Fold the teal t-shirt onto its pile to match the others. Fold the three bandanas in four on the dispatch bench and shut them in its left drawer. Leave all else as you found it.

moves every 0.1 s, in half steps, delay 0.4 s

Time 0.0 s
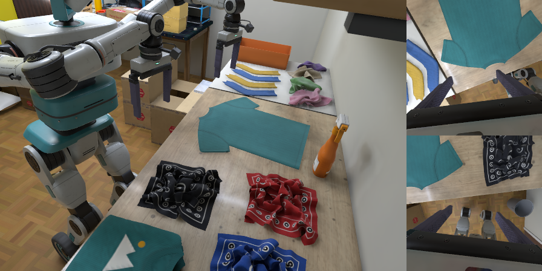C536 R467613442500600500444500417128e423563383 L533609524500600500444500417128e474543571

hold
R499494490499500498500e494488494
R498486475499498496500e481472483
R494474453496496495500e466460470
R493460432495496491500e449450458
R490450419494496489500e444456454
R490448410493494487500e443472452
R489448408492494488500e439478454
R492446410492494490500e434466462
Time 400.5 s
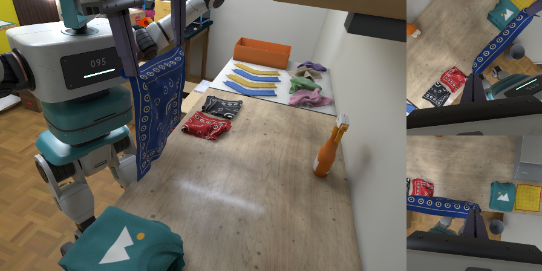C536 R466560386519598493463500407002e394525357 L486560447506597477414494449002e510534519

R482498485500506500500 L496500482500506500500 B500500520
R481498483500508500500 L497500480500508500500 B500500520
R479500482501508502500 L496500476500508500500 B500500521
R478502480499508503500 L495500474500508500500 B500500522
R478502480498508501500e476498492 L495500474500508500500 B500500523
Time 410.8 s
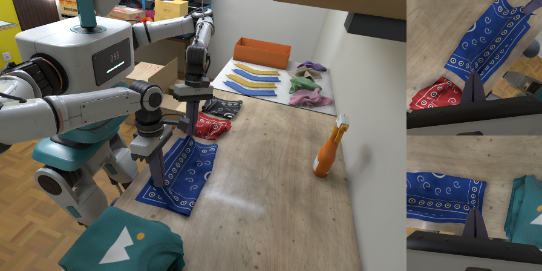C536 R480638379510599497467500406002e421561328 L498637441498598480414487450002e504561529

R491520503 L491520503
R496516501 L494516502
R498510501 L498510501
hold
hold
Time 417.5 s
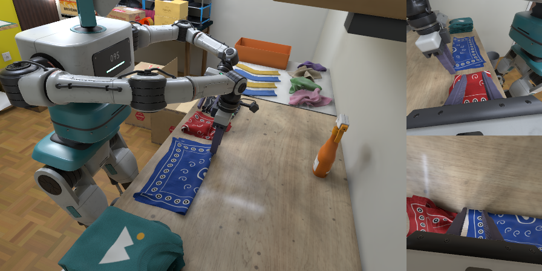C536 R523650441489599504469501405044e473572391 L512630475464557426408492539045e481583574

hold
hold
hold
R500510500
hold
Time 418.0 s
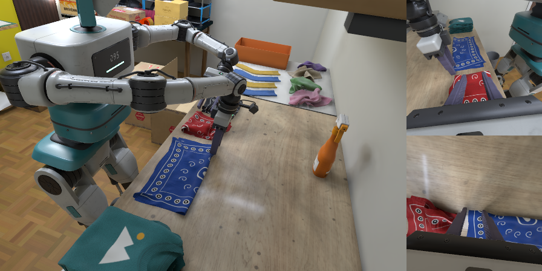C536 R523651441489599504469500405044e473573391 L512630475464557426408493539045e481583574

hold
R500510500500500500491
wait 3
R501510502502498499491
L503500501
R499510503503500501491
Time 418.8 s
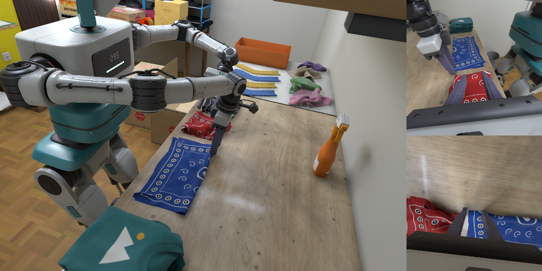C536 R523651441489599503469499405039e473573392 L512630475464557426408493539045e481583574

hold
R499508503502500499492
hold
R499510503503500501495
hold
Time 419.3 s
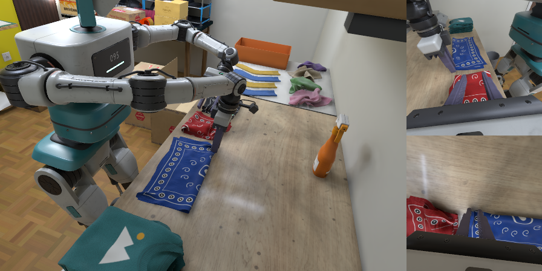C536 R523651441489599503469499405018e473573392 L512630475464557426408493539045e481583574

R498508501500500500497
R498508501500498500500
hold
hold
hold
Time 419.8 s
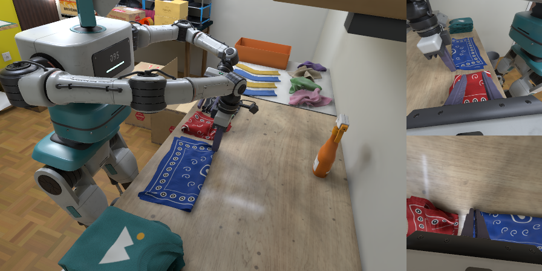C536 R523651441489599504469500405005e473573391 L512630476464557426408493539045e481583574

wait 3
R497500499 L499502496500500500531
R495490498501500502500 L496502495
R494474496 L495500493
R492460494501500502500 L493500492
R486454496501500504500 L490502489
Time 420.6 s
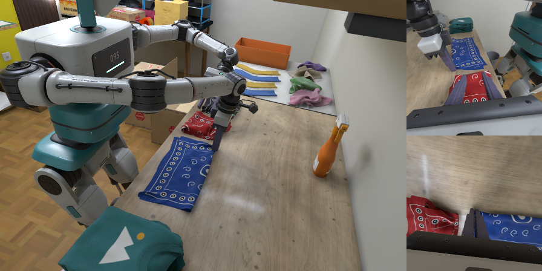C536 R523651441489599504470500405003e473573391 L512630475464557426408493539045e481583574

R484452497 L490502489
R482454496499502504500 L492502488
R478454497 L492500488
R477454500501502504500 L490500489
R478454499502502506500 L490502489
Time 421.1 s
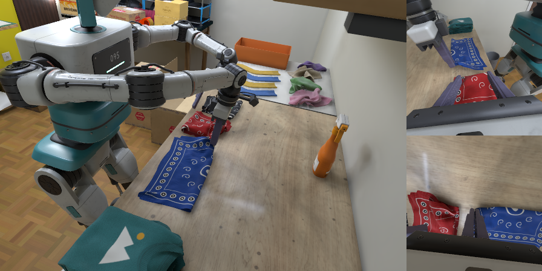C536 R520641440487599505470500405003e472567388 L510631473464557426408492539076e481583574

R477454500 L490502489e505492496
R477456500501502504500 L492502488e505492496
R478456499501502504500 L492500488
R480460498501500504500 L492500490
R485470499501500504500 L494500494
